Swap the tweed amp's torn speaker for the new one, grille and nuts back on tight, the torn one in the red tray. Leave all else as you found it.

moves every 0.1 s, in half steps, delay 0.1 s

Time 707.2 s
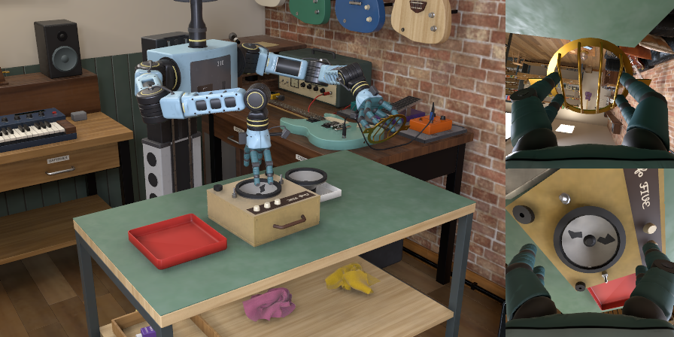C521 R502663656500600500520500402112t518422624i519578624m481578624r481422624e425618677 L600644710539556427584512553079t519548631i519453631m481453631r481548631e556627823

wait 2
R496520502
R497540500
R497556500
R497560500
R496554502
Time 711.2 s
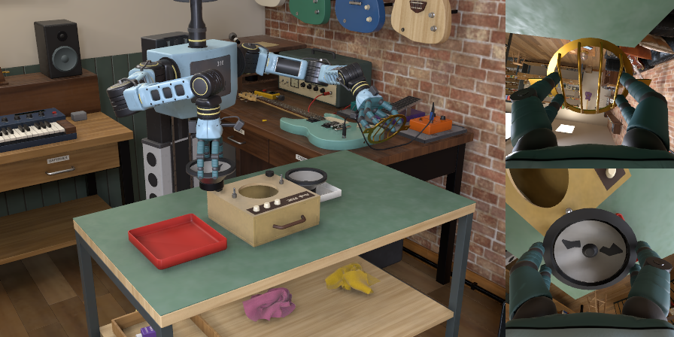C521 R468648632500600500493500400112t518431629i519569629m481570629r481432630e405613675 L600644710539556427584512553079t519548631i519453631m481453631r481548631e556627823

R378528417499532501500
R401554433499530501500
R428574454499528501500
R457580476499524501500
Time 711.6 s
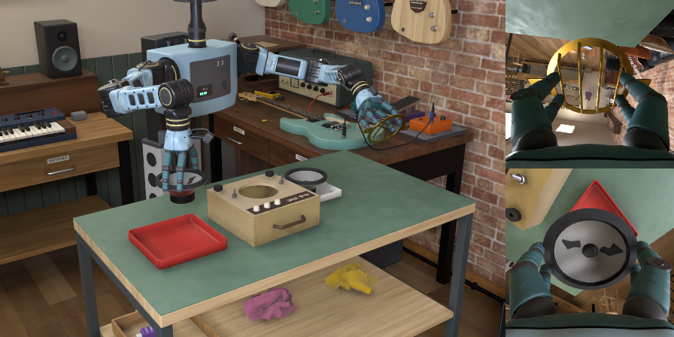C521 R451652620500600500477501403112t518431629i519569629m481570629r481432630e399614676 L600644709539556427584512553079t519548631i519453631m481453631r481548631e556627823

R479572491500518500500
R489548497
R494526500
hold
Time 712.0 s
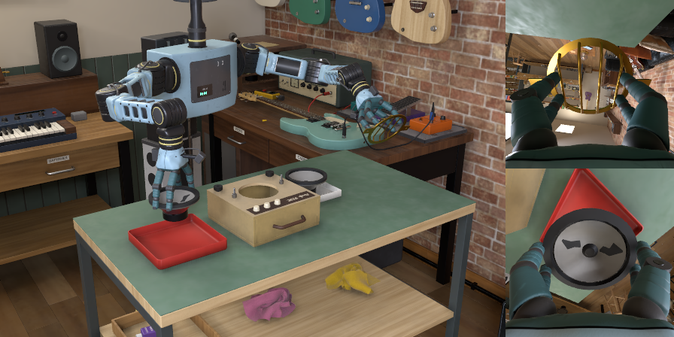C521 R447663617500600501468500405112t518431629i519569629m481570629r481432630e396617677 L600644709539556427584512553079t519548631i519453631m481453631r481548631e556627823

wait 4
R497500503
R497502503
hold
hold
hold
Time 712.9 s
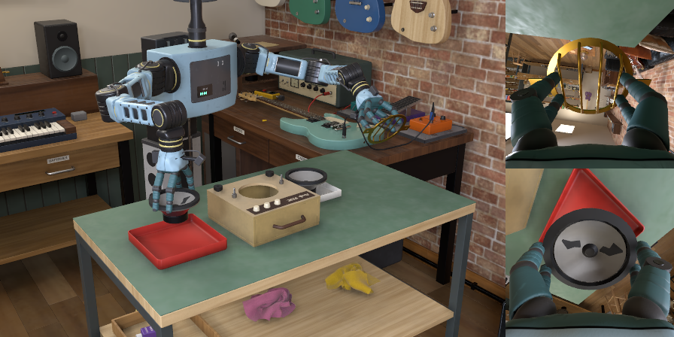C521 R447664617500600500468500405112t518431629i519569629m481570629r481432630e396617677 L600644710539556427584512553079t519548631i519453631m481453631r481548631e556627823

R497518503
R496538504
R496562504
R496574504
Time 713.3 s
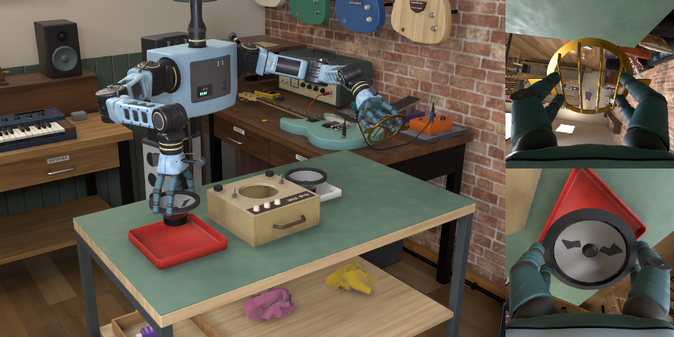C521 R447668618500600500468500405112t518431629i519569629m481570629r481432630e396618677 L600644710539556427584512553079t519548631i519453631m481453631r481548631e556627823

R494574503
R497566503
R496554502t500513504r501523506
R497544503
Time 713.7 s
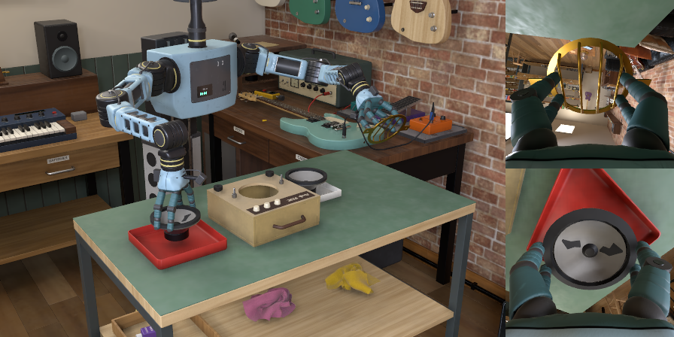C521 R447677618500600500468500405112t518431629i519569629m481570629r481432630e396621677 L600644709539556427584512553079t519548631i519453631m481453631r481548631e556627823

R496530502
hold
hold
hold
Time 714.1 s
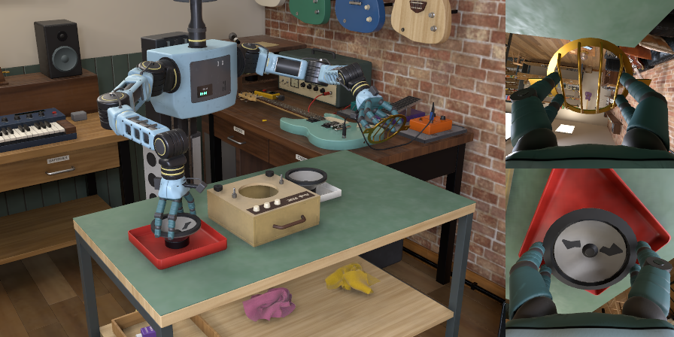C521 R447682618500600500468500405112t519432629i519569629m481570629r481432629e396623677 L600644710539556427584512553079t519548631i519453631m481453631r481548631e556627823

hold
R496504502t500507502i500489504m500489504r500511504
Rt500501500i500501500m500501500r500501500
Rt500498499i500502499m500502499r500498499
Rt500496498i500504498m500504498r500496498
Rt500488493i500510493m500510493r500488492
Rt500487492i500511492m500511492r500487491
Rt500491494m500508494r500491493
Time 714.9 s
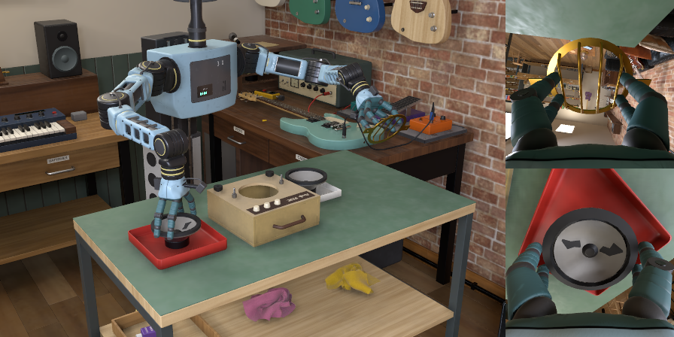C521 R447682618500600500468500405112t519426626i519575626m481575626r481426627e396623677 L600644710539556427584512553079t519548631i519453631m481453631r481548631e556627823

Rt500497498i500504497r500496497
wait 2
R497496500
R497484500
R497466500
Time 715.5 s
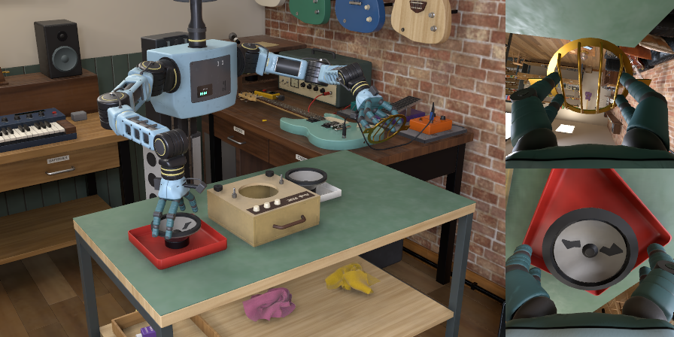C521 R447682618500600500468500405112t519417621i519582621m481582621r481418621e396623677 L600644710539556427584512553079t519548631i519453631m481453631r481548631e556627823

R496444502
R502418504497500497500
R512392508494498494500
R537388519486492489500
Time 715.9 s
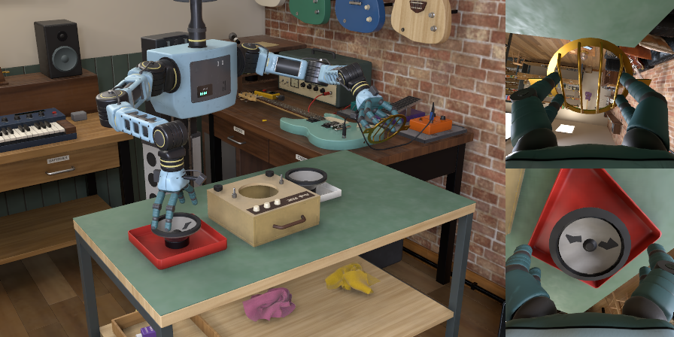C521 R447673618501600500468500405112t519417621i519582621m481582621r481418621e395619677 L600644710539556427584512553079t519548631i519453631m481453631r481548631e556627823

R573404533474484478500
R605430547464478468500
R626452556455474463500
R636466563451472462500e497498500
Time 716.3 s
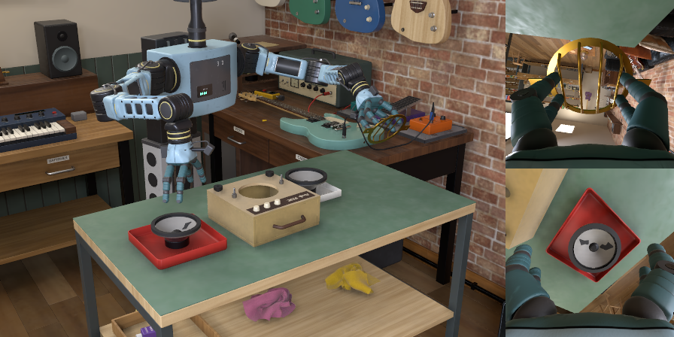C521 R456659621509599489473492404112t519417621i519582621m481582621r481418621e392617678 L600644710539556427584512553079t519548631i519453631m481453631r481548631e556627823

R640474564448470462500e507502498
R643476567448470462500e522506494
R643478570448470465500e538508489
R641480575450472469500e555514486
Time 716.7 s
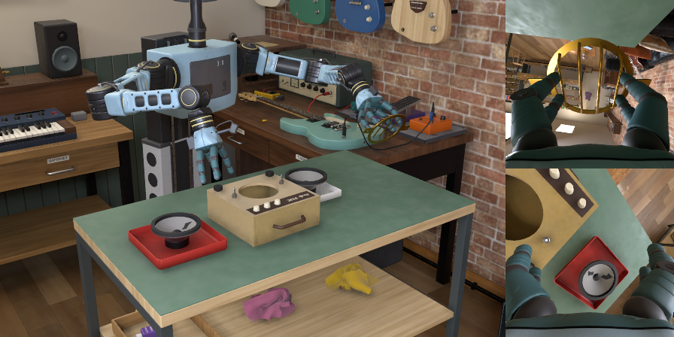C521 R481653631532587464485467407112t519417621i519582621m481582621r481418621e390617678 L600644710539556427584512553079t519548631i519453631m481453631r481548631e556627822

R638482584454472479500
R633486593463472487500
R624492604473474499500
R612498614483474512500
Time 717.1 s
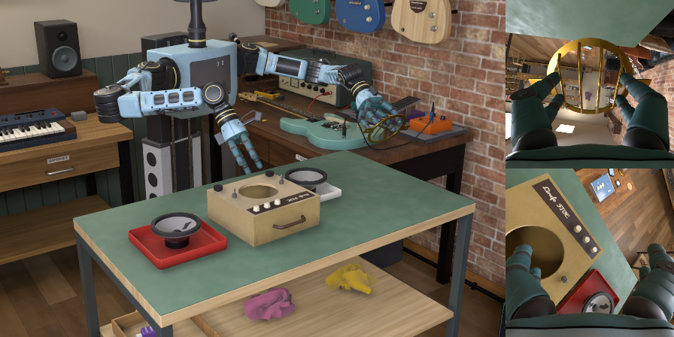C521 R500650641546574451492449414112t519417621i519582621m481582621r481418621e396619677 L600644710539556427584512554079t519548631i519453631m481453631r481548631e556627822

R601500623495476523500
R590504632505474532500
R582508638515474539500
R575512642521474545500
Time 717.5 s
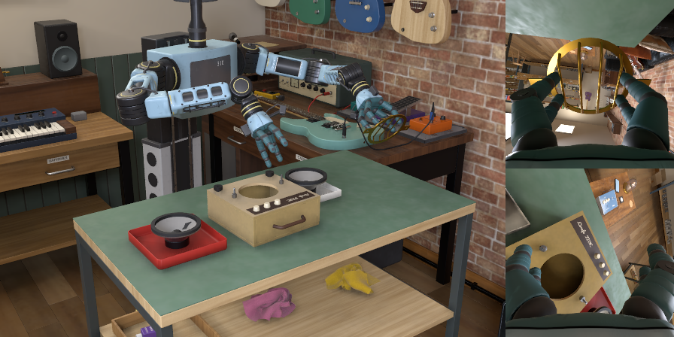C521 R517650658545576453508444417112t519417621i519582621m481582621r481418621e413619675 L600644710539556427584512554079t519548631i519453631m481453631r481548631e556627822

R570512644525474546500
R568514644530472547500
R566520643532470547500
R561536630535468547500
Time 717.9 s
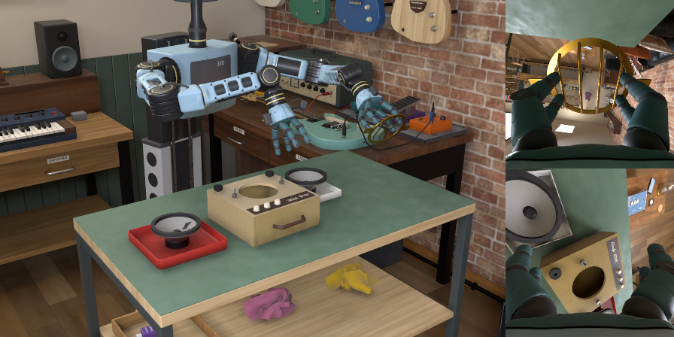C521 R529652680531590468531459414112t519417621i519582621m481582621r481418621e435617680 L600644710539556427584512554079t519548631i519453631m481453631r481548631e556627822

R553562613537468546500
R538580585535470541500
R521590553531474535500
R506576528523480525500
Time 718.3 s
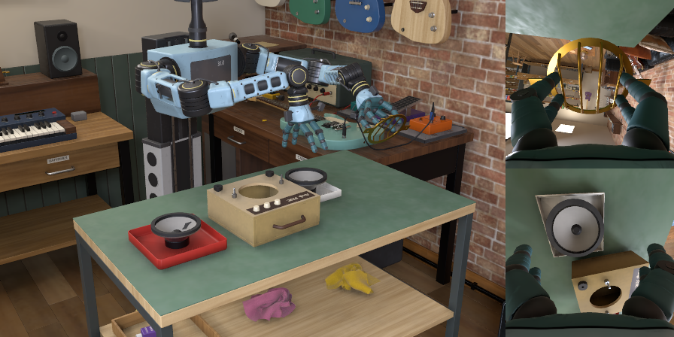C521 R538660699510599489552485416112t519417621i519582621m481582621r481418621e454617691 L600644710539556427584512554079t519548631i519453631m481453631r481548631e556627822

R497550511
hold
R494510503503498500500
hold
